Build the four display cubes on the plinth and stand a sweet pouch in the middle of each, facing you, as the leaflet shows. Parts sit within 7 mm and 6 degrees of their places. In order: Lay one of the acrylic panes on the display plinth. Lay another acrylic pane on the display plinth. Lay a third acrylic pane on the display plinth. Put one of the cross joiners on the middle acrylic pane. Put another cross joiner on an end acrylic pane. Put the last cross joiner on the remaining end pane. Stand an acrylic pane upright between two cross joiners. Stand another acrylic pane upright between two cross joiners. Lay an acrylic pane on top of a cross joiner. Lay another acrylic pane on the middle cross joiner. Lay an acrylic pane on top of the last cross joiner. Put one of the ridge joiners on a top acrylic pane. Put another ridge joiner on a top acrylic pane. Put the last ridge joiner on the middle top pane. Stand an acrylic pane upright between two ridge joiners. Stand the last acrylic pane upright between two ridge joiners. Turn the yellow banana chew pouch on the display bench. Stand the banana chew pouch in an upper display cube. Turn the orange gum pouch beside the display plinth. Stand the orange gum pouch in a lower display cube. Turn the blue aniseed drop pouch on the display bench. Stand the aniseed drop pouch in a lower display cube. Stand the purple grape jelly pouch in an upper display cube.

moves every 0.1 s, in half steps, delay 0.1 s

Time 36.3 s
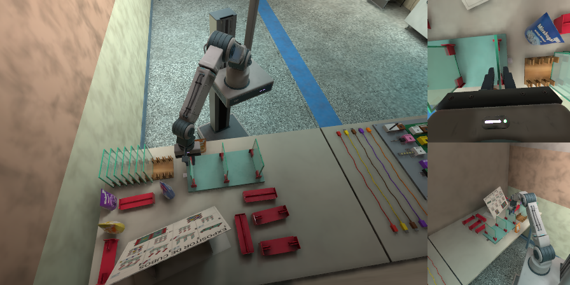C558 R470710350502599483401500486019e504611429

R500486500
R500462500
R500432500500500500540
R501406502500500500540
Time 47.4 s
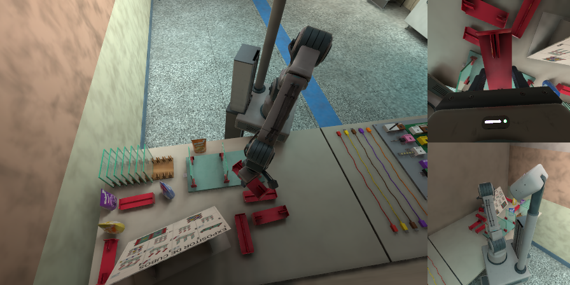C558 R532688324501600499418500443055e571587389

R432484609500546500500
R430496610500542500500
R434508606502538499500
R448524586503530501500
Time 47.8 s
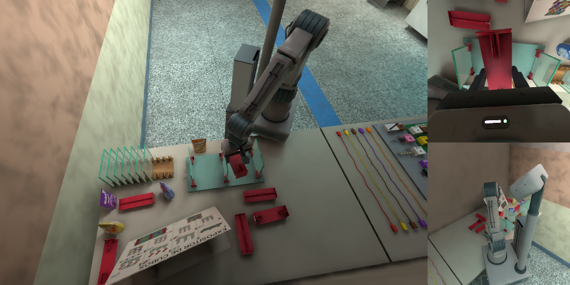C558 R518686347501600500404500472055e570582401

R464540561501520502500
R480548533501512502500
R491548512
R498530501500502500500
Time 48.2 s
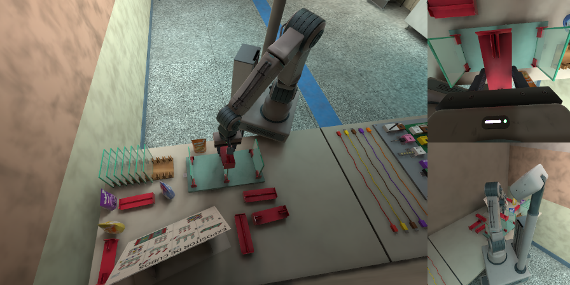C558 R511694358500600500401500486055e567582402

R500512500
hold
hold
hold
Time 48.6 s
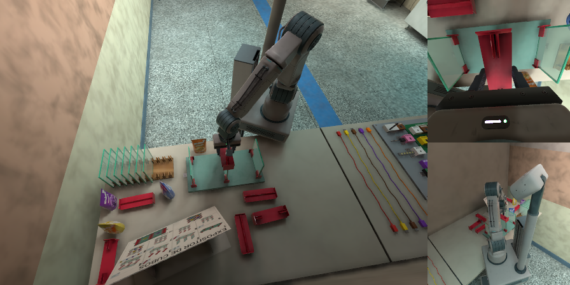C558 R511697358500600500401500486055e565583400

hold
R501502497503500501500
R500504496
R500506496
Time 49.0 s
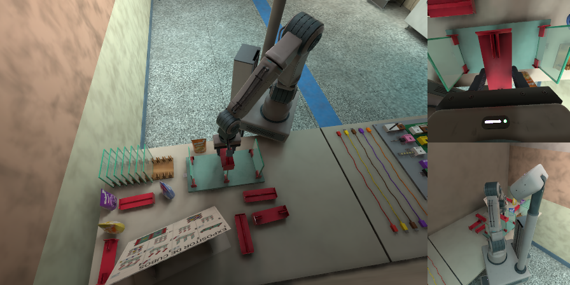C558 R511697357500600501401500486055e565584399

R499506498
R498508501
R500510500
R500512500
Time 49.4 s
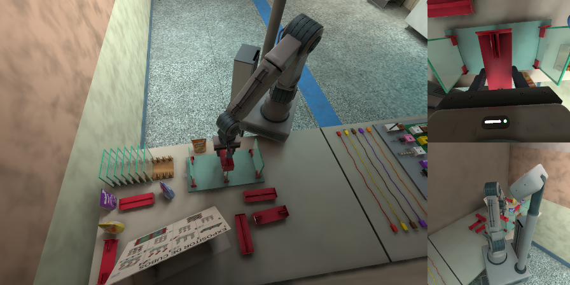C558 R511699357500600501401500486055e565584398

R500512500
R500510500
R500510500
R500512500
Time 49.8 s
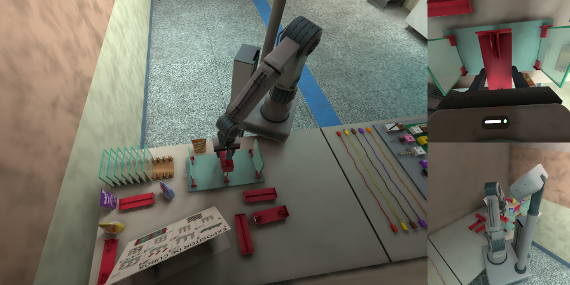C558 R511701357500600501401500486055e564585397

R501512502
R501512502
R500510500
R500510500
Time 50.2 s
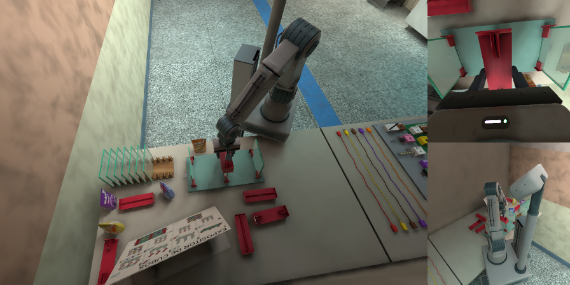C558 R511704357500600501401500486055e563586395

R500508500
hold
hold
R500500500
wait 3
R500500500500500500521
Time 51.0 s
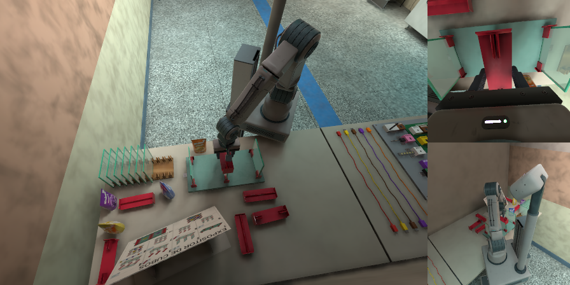C558 R511705357500600501401500486055e563586395

hold
hold
hold
R500496500
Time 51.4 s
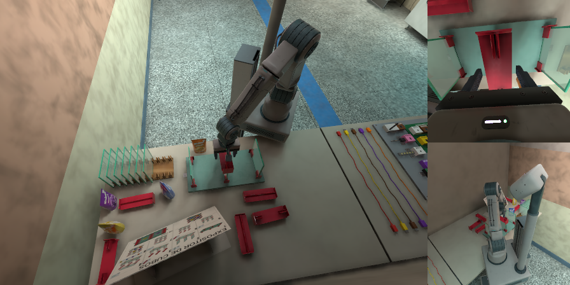C558 R511705357500600501401500486076e563586395

R500476500
R500454500
R502440499500498500500
R508436493502494499506
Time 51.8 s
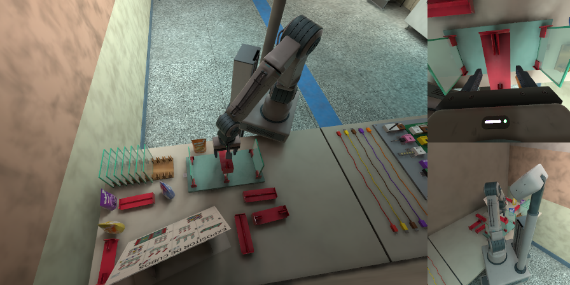C558 R511699357500600501401500486076e564585397

R522436474501486497500
R542440452501474497500
R561446430501460495500
R573456415500448493500
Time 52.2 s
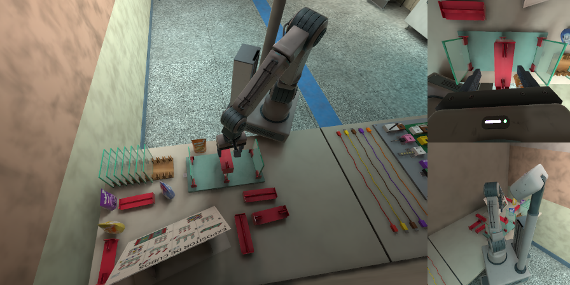C558 R517686350501600502404502472082e569582403

R580478407499440491500
R584498407498436489500
R581520409496434489500
R575538414496432489500
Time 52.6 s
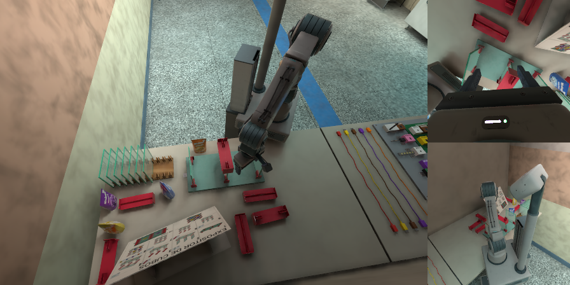C558 R533682331507600503425507434082e571583398

R569554420494432490500
R565564425494432490500
R563576429491434489500
R560586432491436489500
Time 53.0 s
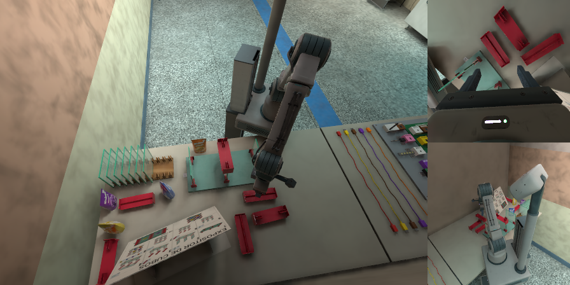C558 R548694315513599505466509406082e570590385

R556594437489438490500
R553596439489442490500
R546596448490452492500
R536590458493464492500
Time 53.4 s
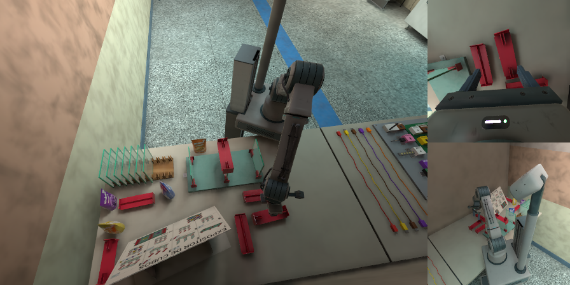C558 R561716301519598505513503401082e565605367

R523574475495478496500
R510554489496490498500
R502528496
R500510500
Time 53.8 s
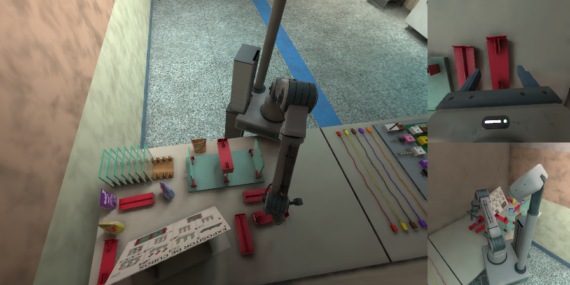C558 R564727298521598505523500403082e563612361

hold
hold
hold
R498518501
R497538499
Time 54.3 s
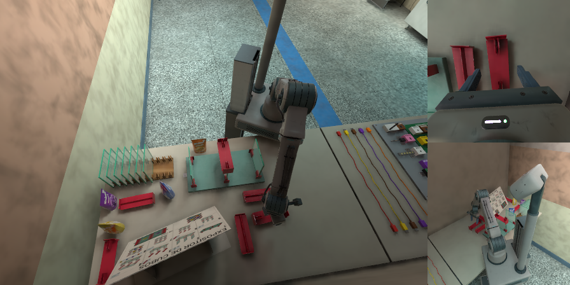C558 R564728298521598505523500403082e563613360

R497550499
R499550498
R501544502
R501536502
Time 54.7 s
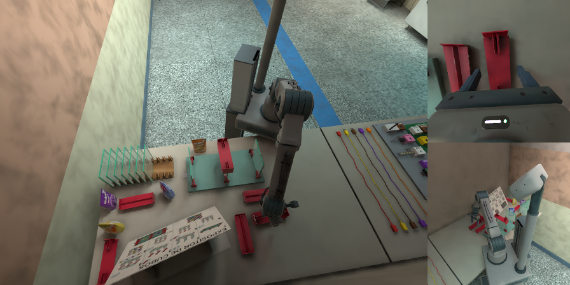C558 R563737298521598505523500403082e562617357

R500520500
hold
hold
R500498500498500501460
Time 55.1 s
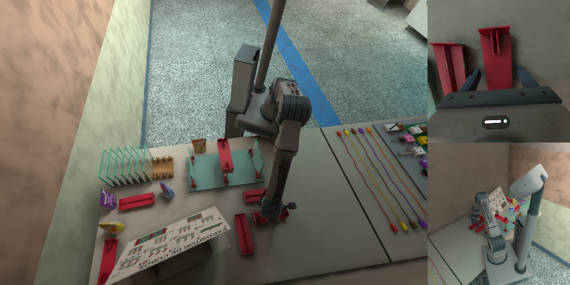C558 R563742298521598505523500403082e561620355

R500500500500500500460
R501500502500500500460
R500500500500500500490
R500500500500500500490
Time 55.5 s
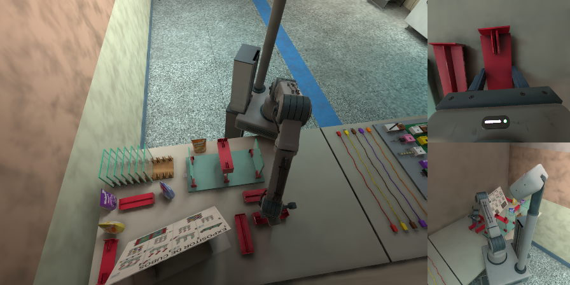C558 R563741298520598504523499403055e561620355

R500500500500500500490
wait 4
R500474500
R502450503501498502500
R514438515502488508500
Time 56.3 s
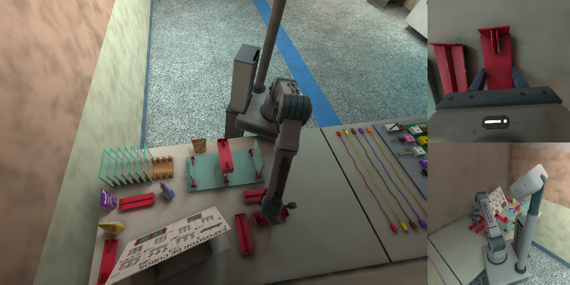C558 R563740298520598504523500403055e561619356

R528442532504478514500
R553446555504470519500
R572450576505468520500
R587458586508466521500
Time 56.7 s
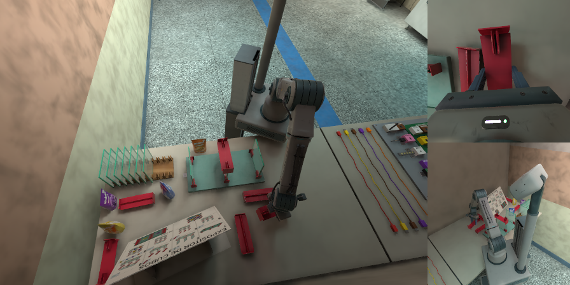C558 R571727306509599509538505408055e574605365

R594466586511466519500
R594472586513466518500
R594470589513468518500
R591468593514468515500
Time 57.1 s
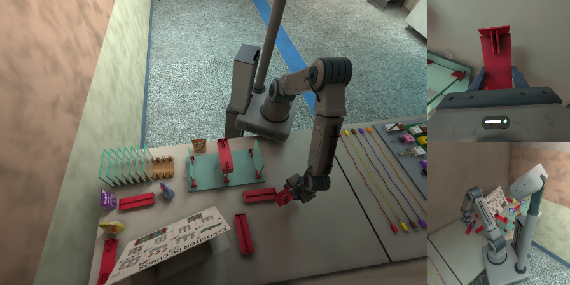C558 R590720324492598516558517420055e590595375

R588466595514468513500
R583466598516468512500
R582466600516468512500
R581468603515468510500
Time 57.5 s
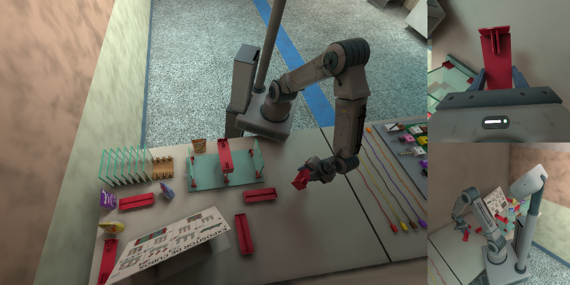C558 R608713344478595522572531438055e599590386

R578468605516468507500
R574468607516468504500
R574470607515468503500
R572472608515466503500
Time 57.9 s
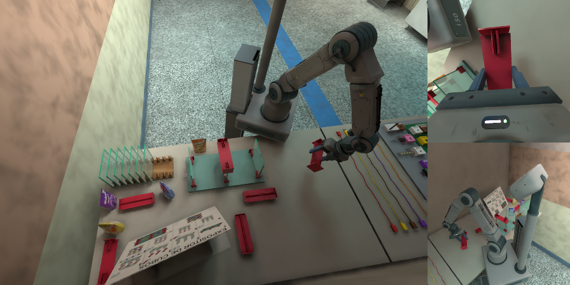C558 R621707363469592525581539457055e603586394

R572474611516466500500
R573476610514464496500
R573476610513462495500
R572478611511462491500
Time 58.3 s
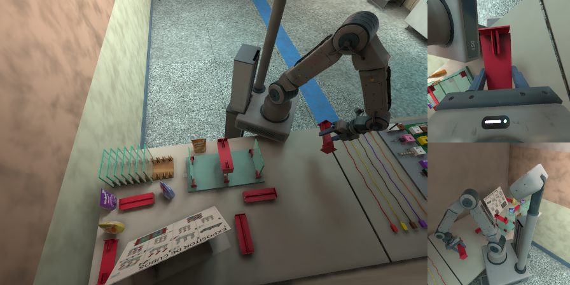C558 R636702386462589525589542483055e608584402

R573478610510462489500
R572478608507460489500
R573478610506460487500
R572478611506462483500
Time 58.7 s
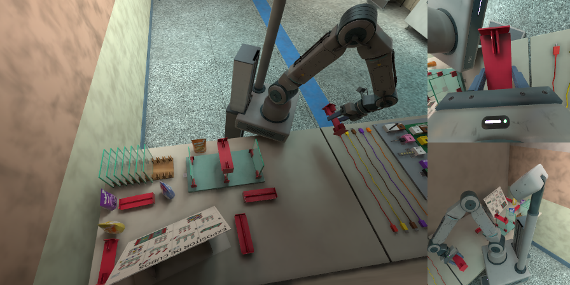C558 R653696412461590518592536515055e612583412

R568476613505464481500
R564472613506464483500
R560468615504466484500
R552466618507468484500
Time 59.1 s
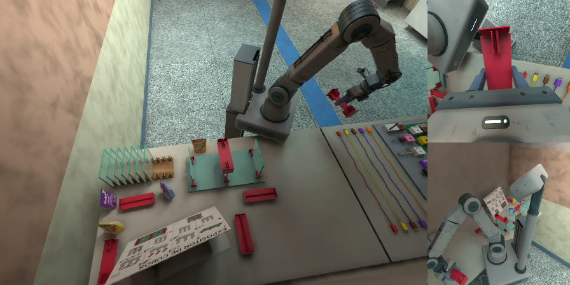C558 R666691435468594512588524541055e616583418

R543464621507468484500
R532460623508468486500
R524456625510468485500
R514454624512470484500
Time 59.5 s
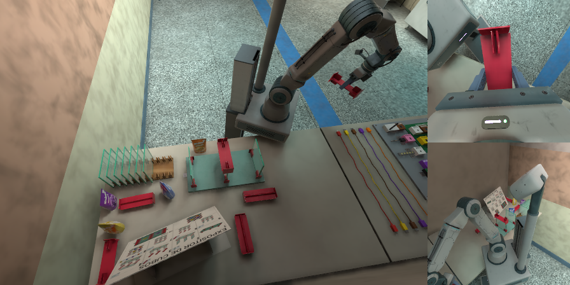C558 R674684457475596510580515559055e618583422

R506456617513472486500
R498462592509478488500
R493472564507484492500
R493484532504492495500
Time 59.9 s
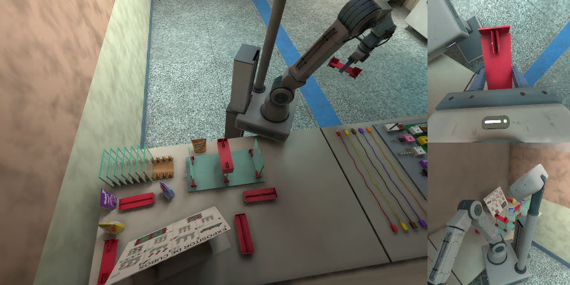C558 R675675482483598512566502575055e618583428

R495494512
hold
hold
hold
hold
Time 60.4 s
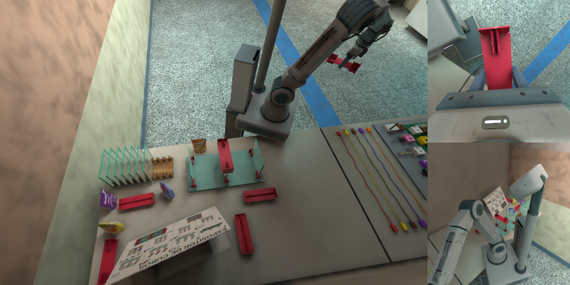C558 R674674485484598514564500577055e618583429

B496500503
B489500508
B480500514
B471499520
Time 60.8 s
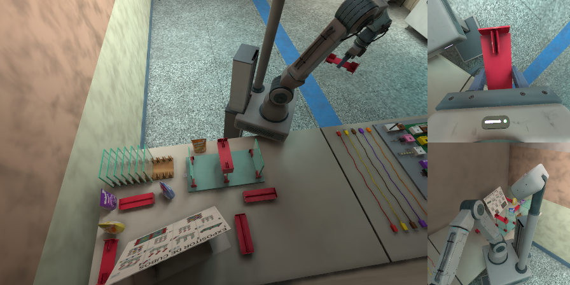C558 R672674487484598514564500577055e617583430

B463499526
R498498501 B456499530
B449498533
B443498538
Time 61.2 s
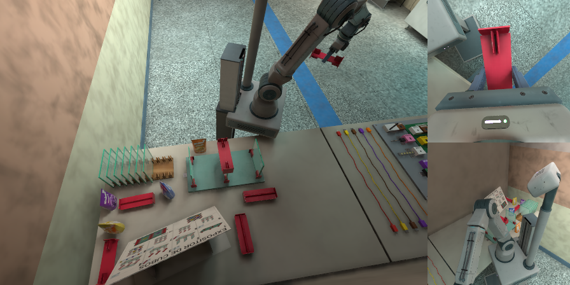C558 R649674503483598512556500583055e599583441

R497498502 B438498541
B434497543
B430497547
B428497549
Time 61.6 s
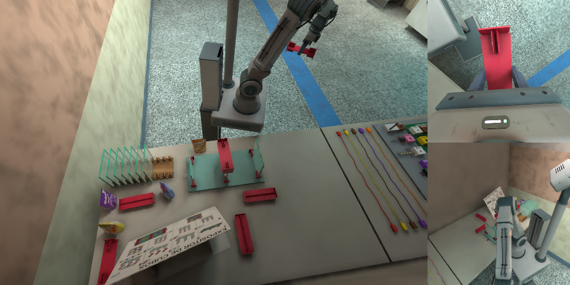C558 R619674519482598510547500588055e580583450

B426497548
B425496549
B426496549
B428497547
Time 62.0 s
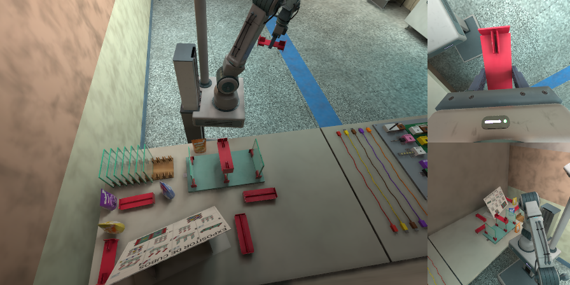C558 R577674535480598507534500594055e549583461

B430497545
B433497543
B438497542
B443498537
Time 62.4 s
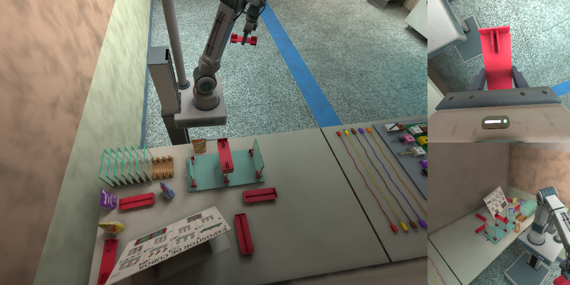C558 R537674544480598504521500598055e518583467

R503500498 B449498533
B456498528
B463499524
B471499518
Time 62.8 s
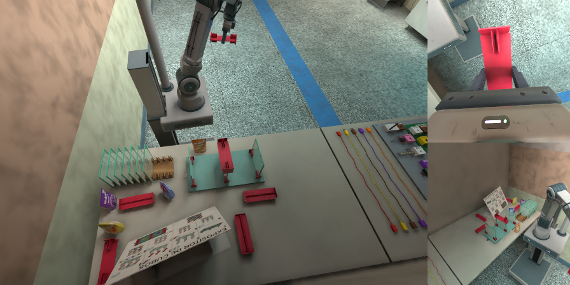C558 R505674548480598502511500599055e490583469

R505500497 B479499513
B488499509
R503500501 B495499502
B499499497
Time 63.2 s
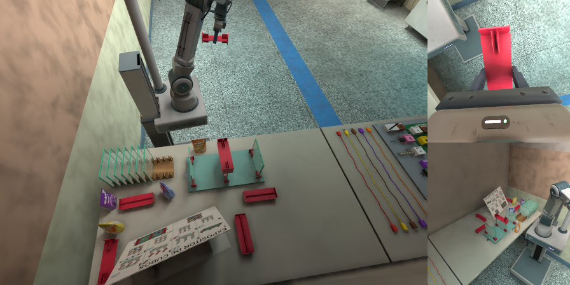C558 R497674547479598502508500600055e484583469

B501499490
B500499483
B500499476
R502500499 B500499469
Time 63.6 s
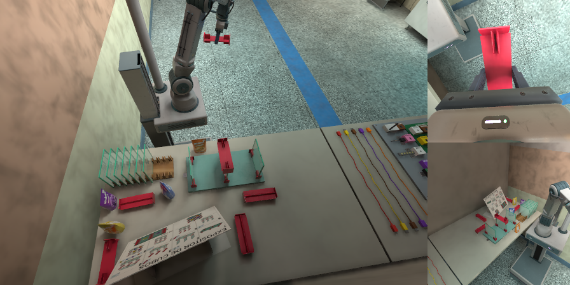C558 R501674545479598503512500599055e485583468

B500499462
R503500498 B500499456
B500499451
B500499445
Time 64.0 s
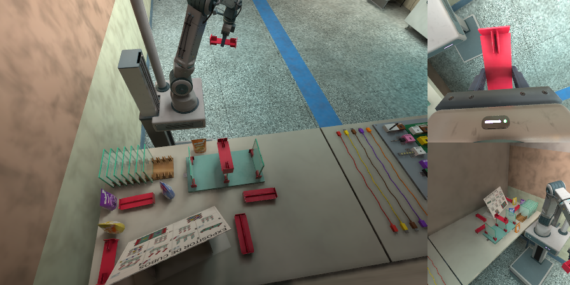C558 R512674538480598505523500597055e487583463

B499499440
B499499434
B499499429
B500499425
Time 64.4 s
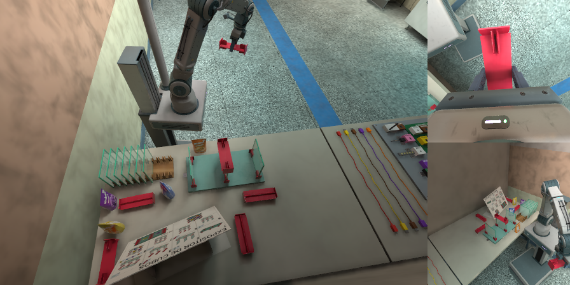C558 R526674523481598508540500592055e488583455

B500499421
R501498497 B500499418
B499499416
B499499414
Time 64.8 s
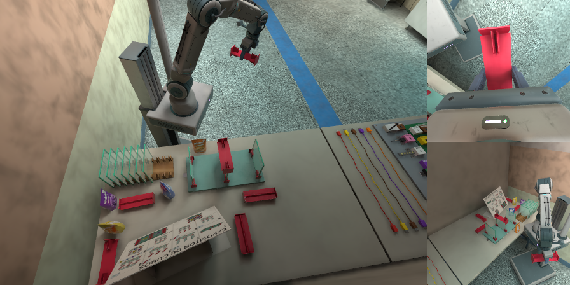C558 R541674501483598512560500580055e489583443

B499499412
B499499410
B499499410
B499499409
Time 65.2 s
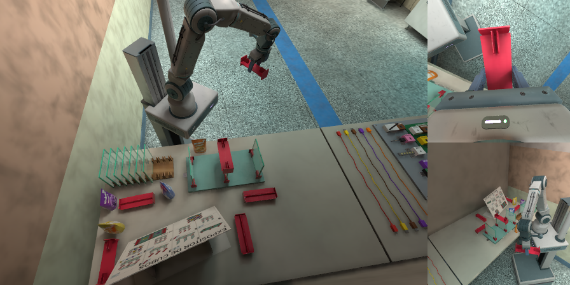C558 R552674474487598516578500563055e486583431

B499499410
B499499411
B499499413
B499499415
